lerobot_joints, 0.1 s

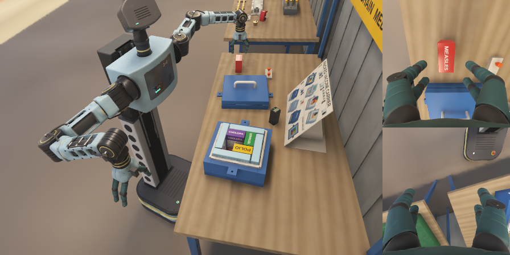R joints -61 73 82 120 93 -111 -76, 306 -466 263, 0 0 -100, 0 100 0, 112, tips 19 -66 131, 19 66 131, -19 66 131, -19 -66 131. L joints 81 112 -91 69 -83 82 -22, 198 728 155, 0 0 -100, 93 36 0, 70, tips 19 43 131, 19 -43 132, -19 -43 131, -19 43 131. Torso joints 716. Base. Camera 783 -736 991, -42 58 -70, 86 51 -10
{"right_j1.pos": -61.2, "right_j2.pos": 72.5, "right_j3.pos": 81.8, "right_j4.pos": 120.0, "right_j5.pos": 92.6, "right_j6.pos": -111.0, "right_j7.pos": -76.3, "right_grip.pos": 100, "right_thumb_x.pos": 18.6, "right_thumb_y.pos": -65.9, "right_thumb_z.pos": 131.2, "right_index_x.pos": 18.6, "right_index_y.pos": 65.7, "right_index_z.pos": 131.2, "right_middle_x.pos": -18.6, "right_middle_y.pos": 65.7, "right_middle_z.pos": 131.2, "right_ring_x.pos": -18.6, "right_ring_y.pos": -65.7, "right_ring_z.pos": 131.2, "left_j1.pos": 81.1, "left_j2.pos": 111.6, "left_j3.pos": -91.4, "left_j4.pos": 69.0, "left_j5.pos": -83.4, "left_j6.pos": 82.0, "left_j7.pos": -21.8, "left_grip.pos": 63, "left_thumb_x.pos": 18.7, "left_thumb_y.pos": 42.9, "left_thumb_z.pos": 131.2, "left_index_x.pos": 18.6, "left_index_y.pos": -43.3, "left_index_z.pos": 131.7, "left_middle_x.pos": -18.6, "left_middle_y.pos": -42.9, "left_middle_z.pos": 131.5, "left_ring_x.pos": -18.6, "left_ring_y.pos": 42.8, "left_ring_z.pos": 131.4, "t1.pos": 715.5, "forward.pos": 0.0, "left.pos": 0.0, "turn_left.pos": 0.0}

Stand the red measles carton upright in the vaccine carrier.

{"right_j1.pos": -61.2, "right_j2.pos": 72.5, "right_j3.pos": 81.8, "right_j4.pos": 120.0, "right_j5.pos": 92.6, "right_j6.pos": -111.0, "right_j7.pos": -76.3, "right_grip.pos": 100, "right_thumb_x.pos": 18.6, "right_thumb_y.pos": -65.8, "right_thumb_z.pos": 131.2, "right_index_x.pos": 18.6, "right_index_y.pos": 65.7, "right_index_z.pos": 131.2, "right_middle_x.pos": -18.6, "right_middle_y.pos": 65.7, "right_middle_z.pos": 131.2, "right_ring_x.pos": -18.6, "right_ring_y.pos": -65.7, "right_ring_z.pos": 131.2, "left_j1.pos": 81.1, "left_j2.pos": 111.5, "left_j3.pos": -92.6, "left_j4.pos": 69.1, "left_j5.pos": -82.9, "left_j6.pos": 80.9, "left_j7.pos": -21.8, "left_grip.pos": 61, "left_thumb_x.pos": 18.7, "left_thumb_y.pos": 40.3, "left_thumb_z.pos": 131.2, "left_index_x.pos": 18.6, "left_index_y.pos": -42.0, "left_index_z.pos": 131.7, "left_middle_x.pos": -18.6, "left_middle_y.pos": -40.9, "left_middle_z.pos": 131.5, "left_ring_x.pos": -18.6, "left_ring_y.pos": 41.0, "left_ring_z.pos": 131.4, "t1.pos": 715.5, "forward.pos": 0.0, "left.pos": -0.2, "turn_left.pos": 0.0}
